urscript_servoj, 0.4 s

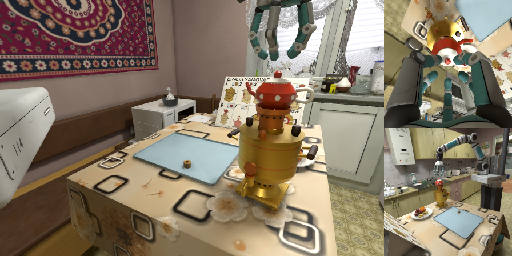R joints 2 20 92 3 61 -24, 644 -10 1149, 13 4 -99, 93 34 14, 46, tips 0 -32 146, 30 -10 146, 18 25 146, -18 25 147, -29 -9 146. Torso joints 730. Base. Camera 249 -301 1135, 45 82 -35, 87 -49 -3
servoj([0.0373, 0.3562, 1.5970, 0.0503, 1.0572, -0.4129])
rq_move(181)
set_thumb([0.000, -0.032, 0.146])
set_index([0.030, -0.010, 0.146])
set_middle([0.018, 0.025, 0.146])
set_ring([-0.018, 0.025, 0.147])
set_little([-0.029, -0.009, 0.146])
set_torso([0.730])
set_base([0.000, 0.000, 0.0000])

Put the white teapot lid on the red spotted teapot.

servoj([0.0397, 0.3227, 1.5598, 0.0487, 1.1302, -0.4117])
rq_move(159)
set_thumb([0.000, -0.038, 0.146])
set_index([0.036, -0.011, 0.146])
set_middle([0.022, 0.030, 0.146])
set_ring([-0.022, 0.030, 0.147])
set_little([-0.036, -0.012, 0.146])
set_base([0.000, 0.000, -0.0001])
